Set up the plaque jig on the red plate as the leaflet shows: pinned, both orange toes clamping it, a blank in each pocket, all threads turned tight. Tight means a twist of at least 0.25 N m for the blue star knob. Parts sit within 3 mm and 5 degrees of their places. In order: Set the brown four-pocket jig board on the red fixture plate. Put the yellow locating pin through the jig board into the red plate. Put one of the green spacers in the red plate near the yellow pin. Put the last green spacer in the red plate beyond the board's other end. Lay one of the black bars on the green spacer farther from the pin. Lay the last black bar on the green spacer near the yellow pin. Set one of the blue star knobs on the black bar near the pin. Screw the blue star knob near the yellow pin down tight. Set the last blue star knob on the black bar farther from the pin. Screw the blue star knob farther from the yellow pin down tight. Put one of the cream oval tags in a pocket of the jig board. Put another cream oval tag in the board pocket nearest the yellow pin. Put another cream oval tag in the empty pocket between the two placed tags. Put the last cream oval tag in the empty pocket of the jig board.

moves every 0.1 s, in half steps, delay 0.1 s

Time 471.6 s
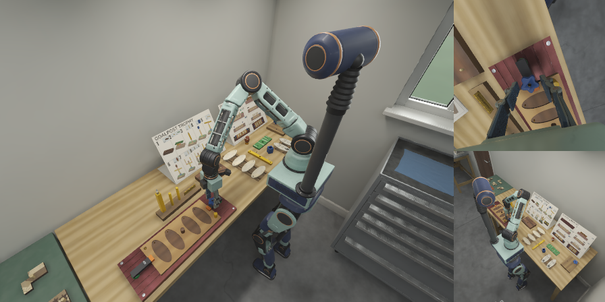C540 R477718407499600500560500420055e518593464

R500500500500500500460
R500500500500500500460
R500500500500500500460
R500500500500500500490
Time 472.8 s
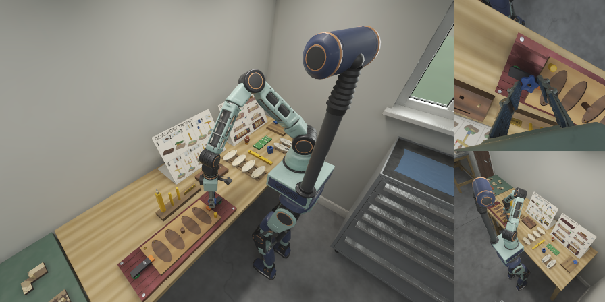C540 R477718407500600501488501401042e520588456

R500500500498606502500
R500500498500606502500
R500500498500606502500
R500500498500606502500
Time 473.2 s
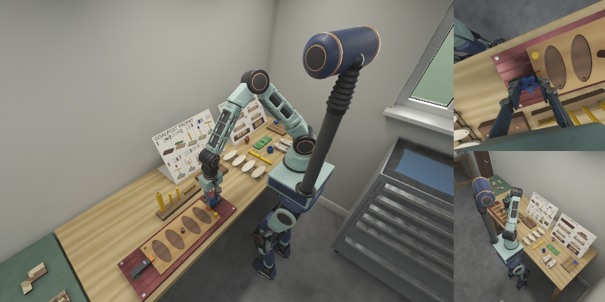C540 R478719407501600501419501441042e523585448

R500500498500606502500
R500500498500606502500
R500500498500606502500
R500498498500606502500
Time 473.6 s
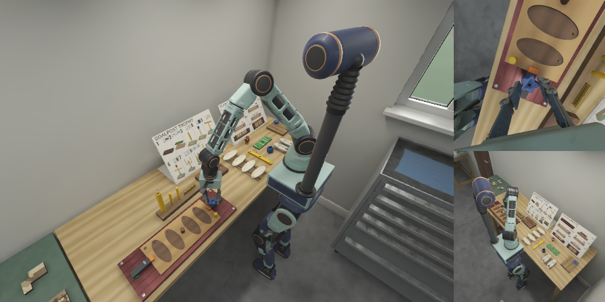C540 R478719407501600500402501518042e525582441

R500498498500608502500
R500498498500608502500
R500498498500606502500
R500498498500606500500
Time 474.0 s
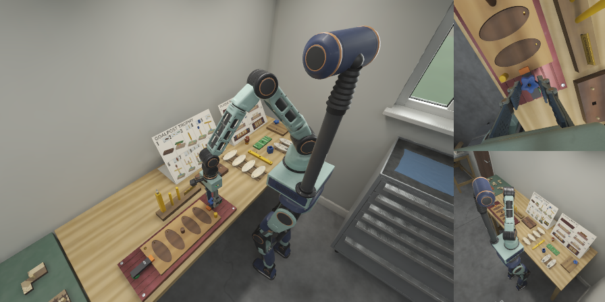C540 R478719408501600500446501584042e528580434

R500498498500606500500
R500498498500606500500
R500498498500606500500
R500498498500608500500
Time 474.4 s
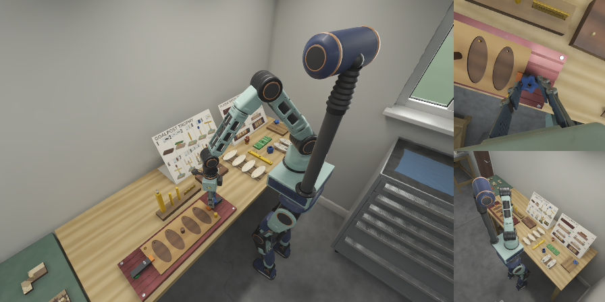C540 R478719407500600500523500597042e530580426

R500498498500606500500
R500498498500608500500
R500498498500608500500
R502498498500606500500
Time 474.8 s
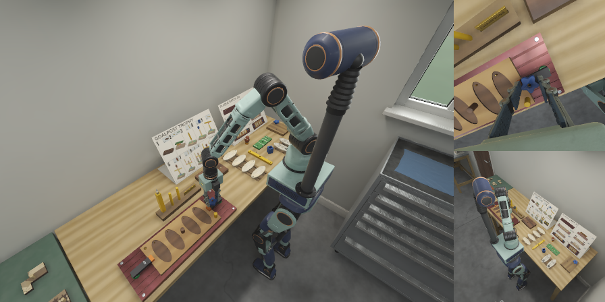C540 R477719407500600500587500550042e532580419

R502498498500606500500
R502498498500606500500
R503498496500608500500
R503498496498608500500
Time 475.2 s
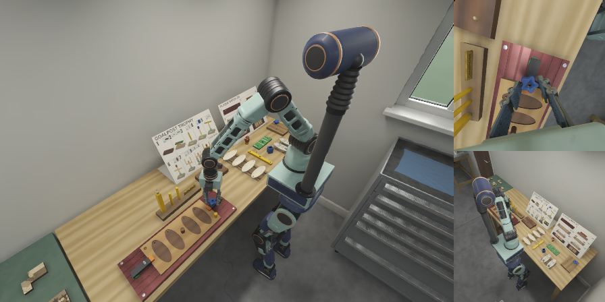C540 R477719408500600500596500472042e535581412

R503498496498606500500
R503498496500606498500
R503500496500608498500e514516455
R504500497498598498500e514520453
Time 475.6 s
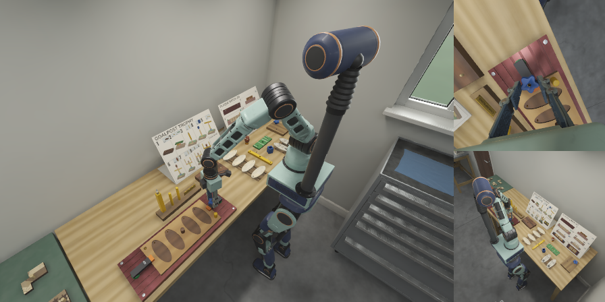C540 R477719408499600501545501411042e537583403

R504500497498558500500
hold
hold
R503498494498500498513
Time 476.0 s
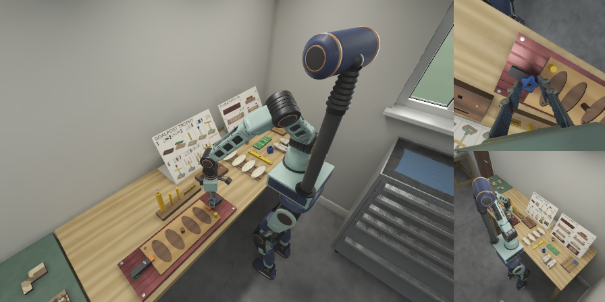C540 R477719408499600501500501400042e539586397

hold
R504498497
hold
R500502502500498500500
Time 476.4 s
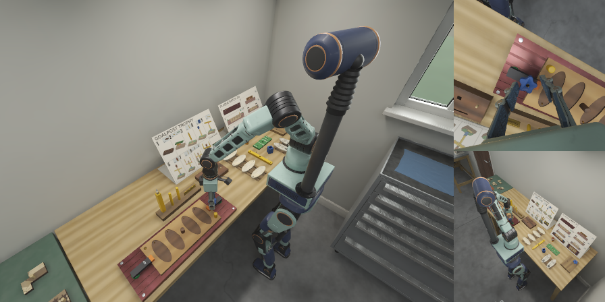C540 R477718407500600500500500400056e539586397

R500502500500472500500
R502500500500428500500
R500500502500400500500
R500500502500394500500
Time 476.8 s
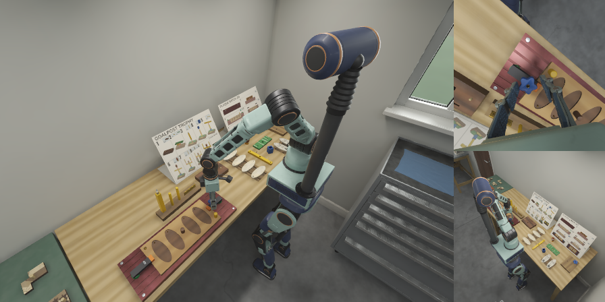C540 R478718407500600500526500403056e539585400

R500500500500394502500
R500498500500394502500
R500498502500394500500
R500500500500394500500
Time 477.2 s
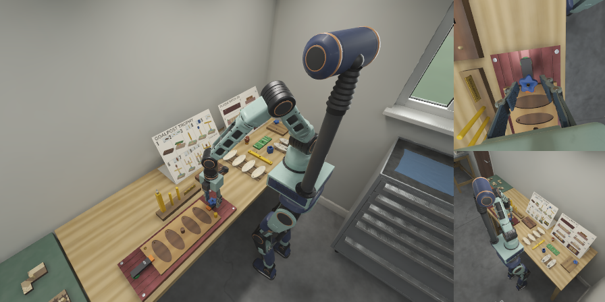C540 R478719407499600500588501452056e536582408

R500500500500394500500
R500500500500394500500
R498498500500392500500
R500500500500392500500
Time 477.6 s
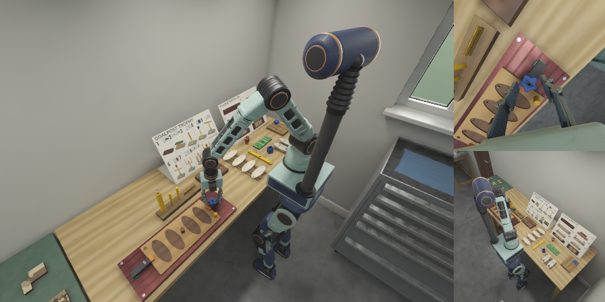C540 R478719407500600500595500530056e534580416

R500500502500394500500
R500500502500394500500
R500500500500394500500
R500500500500394500500
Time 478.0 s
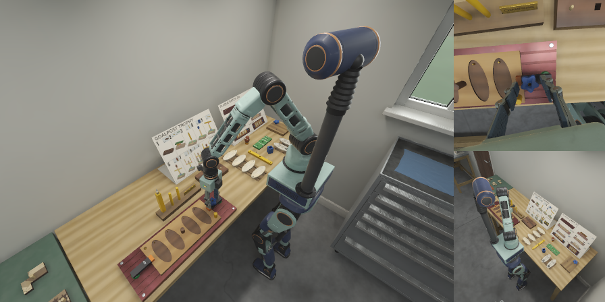C540 R478718407500600500544500590056e531580424

R500500500500394500500
R500500500500394500500
R500500500502394500500
R500500500502396500500
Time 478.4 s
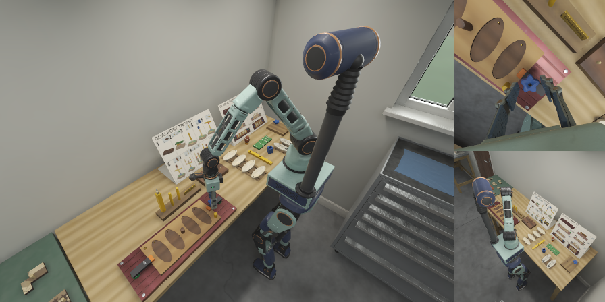C540 R478718407500600500464500593056e529580431

R500500500500394498500
R500500502500394498500
R498500502500396500500
R500500500500396500500
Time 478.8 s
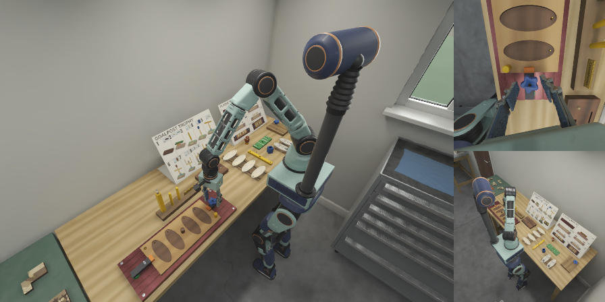C540 R478718407501600500408500539056e526581438

R500500500500394500500
R500500500500392500500e490508529
R500502500500392500500
R500502500500392500500
